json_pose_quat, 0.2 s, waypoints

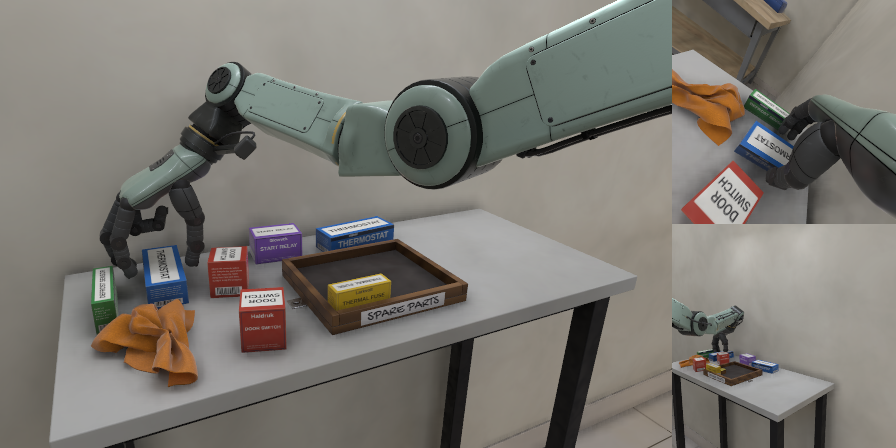R 816 143 44, 1 2 -100, 39 92 2, 65, tips 19 14 149, 31 98 150, 8 99 150, -13 48 80. Camera 186 427 339, 65 -67 -35, -71 -70 1
{"arm": {"position": [0.816, 0.143, 0.044], "rotation": [0.002, 0.200, 0.980, 0.012], "gripper": 0.065, "thumb": [0.019, 0.014, 0.149], "index": [0.031, 0.098, 0.150], "middle": [0.008, 0.099, 0.150], "ring": [-0.013, 0.048, 0.080]}}

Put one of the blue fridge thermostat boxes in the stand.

{"arm": {"position": [0.816, 0.143, 0.037], "rotation": [0.003, 0.200, 0.980, 0.012], "gripper": 0.054, "thumb": [0.019, 0.021, 0.149], "index": [0.031, 0.093, 0.150], "middle": [0.008, 0.093, 0.150]}}
